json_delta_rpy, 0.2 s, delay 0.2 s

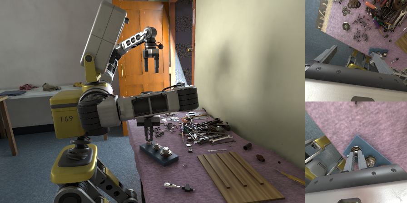R 267 31 58, 0 0 -100, 96 -27 0, 12. L 339 271 373, 0 0 -100, 31 -95 0, 110. Base. Camera 119 -818 472, 19 95 -25, 98 -21 -4

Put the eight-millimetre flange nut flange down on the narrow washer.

{"right": {"rotation": {"roll": 0.0, "pitch": 0.0, "yaw": -22.8}, "grip": 0.00}}
